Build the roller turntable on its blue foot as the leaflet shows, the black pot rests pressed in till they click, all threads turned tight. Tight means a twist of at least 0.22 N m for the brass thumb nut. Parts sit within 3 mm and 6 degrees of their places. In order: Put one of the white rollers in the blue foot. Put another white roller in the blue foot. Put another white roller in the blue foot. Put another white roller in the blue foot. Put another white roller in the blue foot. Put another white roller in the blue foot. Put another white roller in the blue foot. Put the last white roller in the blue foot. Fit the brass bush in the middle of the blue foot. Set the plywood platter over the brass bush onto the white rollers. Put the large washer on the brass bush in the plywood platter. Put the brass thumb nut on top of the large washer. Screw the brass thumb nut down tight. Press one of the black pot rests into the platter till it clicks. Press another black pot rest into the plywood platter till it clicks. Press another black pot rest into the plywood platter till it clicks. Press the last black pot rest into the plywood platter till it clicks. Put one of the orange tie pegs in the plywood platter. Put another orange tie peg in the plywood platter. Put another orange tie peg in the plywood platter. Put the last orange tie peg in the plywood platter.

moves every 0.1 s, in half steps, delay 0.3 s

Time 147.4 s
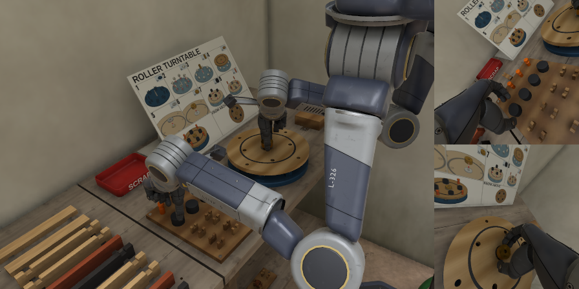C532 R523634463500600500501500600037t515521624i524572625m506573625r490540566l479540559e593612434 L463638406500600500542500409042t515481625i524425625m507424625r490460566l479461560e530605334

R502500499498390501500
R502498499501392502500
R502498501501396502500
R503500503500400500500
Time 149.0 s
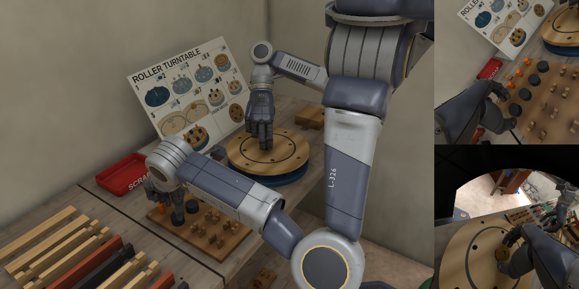C532 R522634464500600500486500401037t515521624i524572625m506573625r490540566l479539560e586610458 L463638406500600500542500409042t515481625i524425625m507424625r490460566l479461560e530605334

R501500498500438500500e477454578
R502500499500432500500e468442575
R504500499500424500500e458428567
R504500499500412500500e446414555
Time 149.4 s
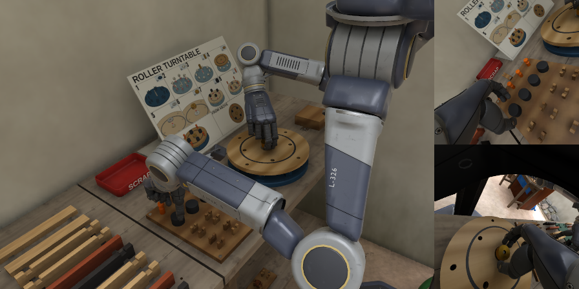C532 R522634464500600500522500402037t515521624i524572625m506573625r490540566l479539560e584606474 L463638406500600500542500409042t515481625i524425625m507424625r490460566l479461560e530605334

R502500501500410500500t500507500i500494500m500494500e441410534
R502500499499422498500t501502500i499500500m500499500e449426511
R504498499499444498500t501510498i499496499m500496499r500500498l500501499e465450501
R504498499498474501500t502518495i499492498m500493497r500500497l500500497
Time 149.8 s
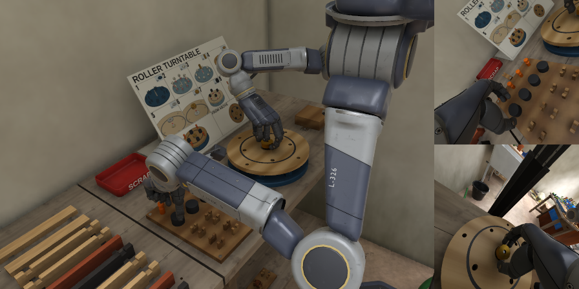C532 R522634464500600501580501440034t515522624i524571625m506571625r490540566l479539560e572585491 L463638406500600500542500409042t515481625i524425625m507424625r490460566l479461560e530605334

R504500499498504501500t502524492i499488497m500488496r500500497e500490506
R504500499500532500500t501522493m500490497r500500497l501500497e510488522
R504500499501560502500t501523493r500500497e527494538
R504500499501588502500i498490498m499490497r500500497l501501498
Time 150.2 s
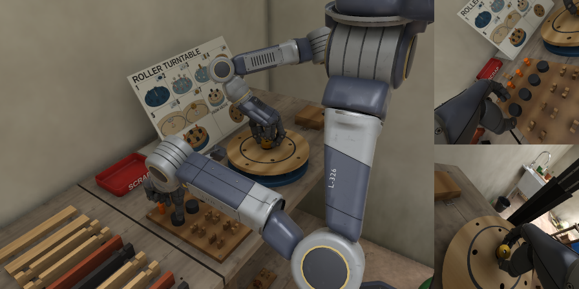C532 R522634464500600500592500462026t516527624i524568624m506568624r490540564l479539558e568579491 L463638406500600500542500409042t515481625i524425625m507424625r490460566l479461560e530605334

R504500499500604500500t503525491i498488497m499488496r500500497l500500498e577542542
R504500499498608501500t503526491l500500498
R504500499498610501500r500501497l500500498
R503500497500610500500
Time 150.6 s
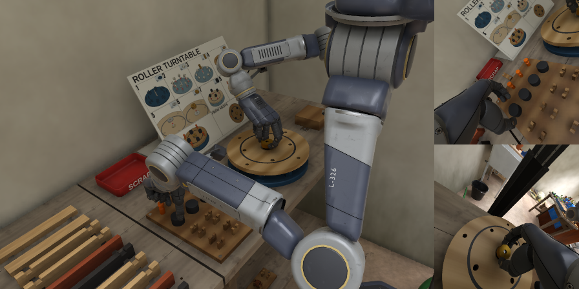C532 R523634464500600501552501414025t515528624i524567625m506568624r490540560l479540554e579582501 L463638406500600500542500409042t515481625i524425625m507424625r490460566l479461560e530605334

R503500497500610500500
R503502497501610502500t504526491r500501499l500501499
R503502497501610502500
R501500498500610500500
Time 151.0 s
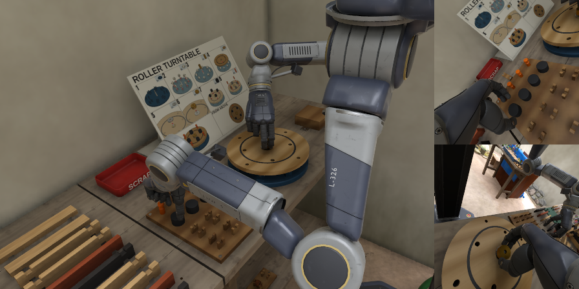C532 R523634464500600500481500402025t515528624i524567625m506568624r490541557l479540552e595592503 L463638406500600500542500409042t515481625i524425625m507424625r490460566l479461560e530605334

R501500498500610500500r499501499l500501499
R501500498502610499500
R501500498502610499500
R501500498502610499500
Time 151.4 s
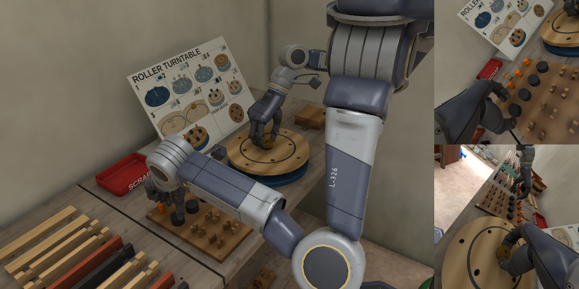C532 R523634464500600500414500449025t515528624i524567625m506568624r490542557l478541552e615606494 L463638406500600500542500409042t515481625i524425625m507424625r490460566l479461560e530605334

R501502498502610499500
R501502498502610499500e436494494
R502502499502610499500
R500500500502610499500
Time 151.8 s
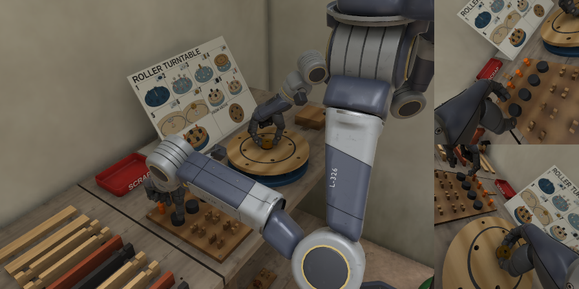C532 R523634463500600499405500530025t514528624i524567625m506568624r490542556l478542551e618616476 L463638406500600500542500409042t515481625i524425625m507424625r490460566l479461560e530605334

R502500499501598498500
R502498499501564498500
R502498499501534498500
R500496500502524499500e484504463
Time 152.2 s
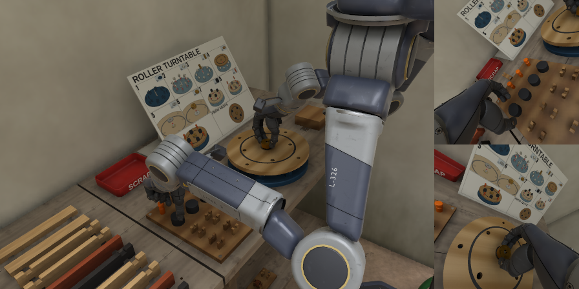C532 R523635463499600499457500590025t514528624i524567625m506568624r490542556l478542551e602613474 L463638406500600500542500409042t515481625i524425625m507424625r490460566l479461560e530605334

R500496500502522499500e498516428
R502498499502522499500t506526491r500501500e500516421
R502498499502522499500e496508431
R502498499501522498500e494502437
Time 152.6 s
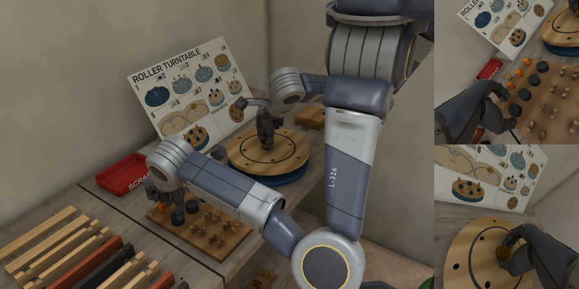C532 R522634463499600499487500599025t514528624i524567625m506568624r490542556l478542551e593613465 L463638406500600500542500409042t515481625i524425625m507424625r490460566l479461560e530605334

R502498499499522498500e491498442
R502498499500522500500e490496447
R502498499502526499500t503515496i499493499m500493498e487490441
R502498501502536499500t500501500i500499500m500499500e477482429
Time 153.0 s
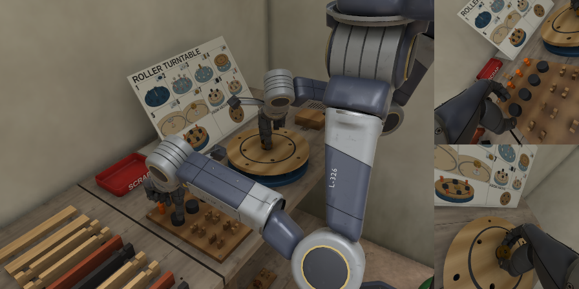C532 R523634463500600500504500600025t515528624i524567625m506568624r490543556l478542551e592614451 L463638406500600500542500409042t515481625i524425625m507424625r490460566l479461560e530605334

R502498499500542500500t500499500i500501500m500501500e472474427
R502500499500530500500t500498500i500503500m500503500
R504500499t500497500i500504500m500503500e491490482
Rm500502500
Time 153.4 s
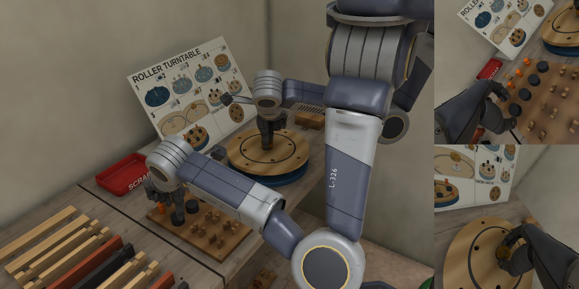C532 R522634464499600500529500596028t515526624i524568625m506569625r490543556l478542551e588610436 L463638406500600500542500409042t515481625i524425625m507424625r490460566l479461560e530605334

Rt500496500r500499502l500499501
Rr500500504l501497503
Rr500499503l501498505
Rr500497504
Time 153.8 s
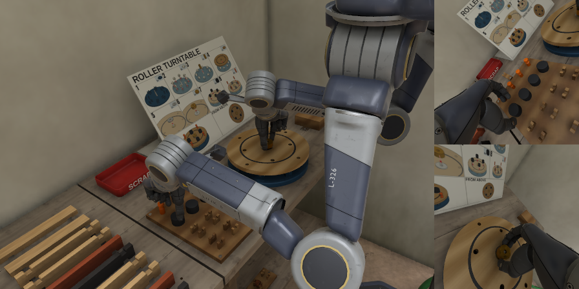C532 R522634463500600500534500594034t515523624i524572625m506572625r490543556l478541551e587609434 L463638406500600500542500409042t515481625i524425625m507424625r490460566l479461560e530605334

R502500501i500501500r500498504
Rr500498504l500501503
R504500501r500500502l500500504
Rr500500502l500500502
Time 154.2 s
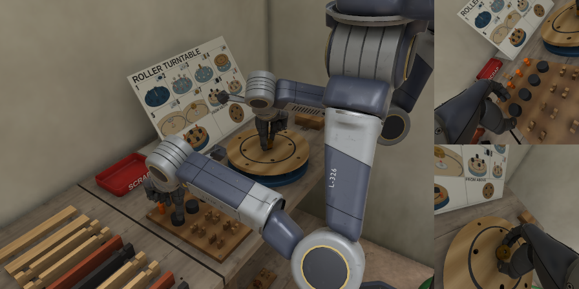C532 R522634463500600500534500594036t515521624i524572625m506573625r490540561l479539556e587609434 L463638406500600500542500409042t515481625i524425625m507424625r490460566l479461560e530605334

Rl501500501
R502498499500490500500r500501502
R502498499500468500500e526512495
R504500501500440500500
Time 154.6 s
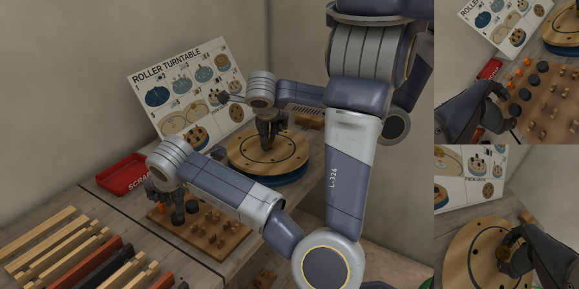C532 R523635464500600500534500594037t515521624i524573625m506573625r490540565l478539559e588609434 L463638406500600500542500409042t515481625i524425625m507424625r490460566l479461560e530605334

R504500501500414500500
R504500501500396500500
R504498501500390500500
R504498501500390500500
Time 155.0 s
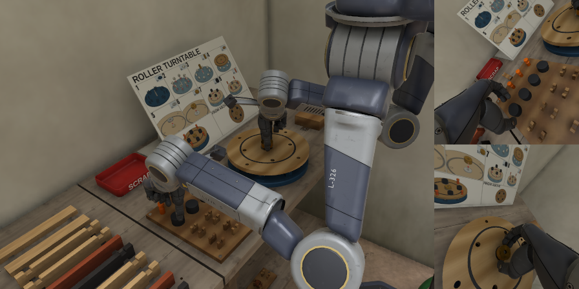C532 R523635464500600500501500600037t515521624i524573625m506573625r490540566l479540559e593612435 L463638406500600500542500409042t515481625i524425625m507424625r490460566l479461560e530605334

R502500499500392500500
R502500499498392501500
R502498501498396501500
R503498503501400502500
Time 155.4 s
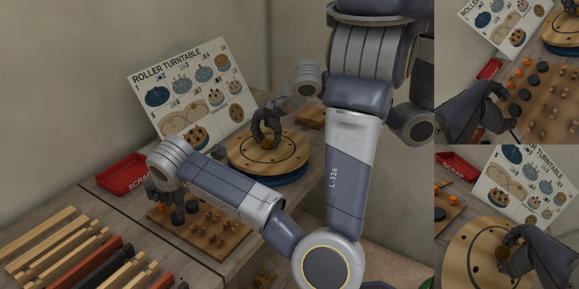C532 R523635464501600500426500568037t515521624i524573625m506573625r490540566l479540559e611619445 L463638406500600500542500409042t515481625i524425625m507424625r490460566l479461560e530605334

R501498504499400502500
R501500502498400501500
R500500500500396500500
R502500499500392500500e407476516
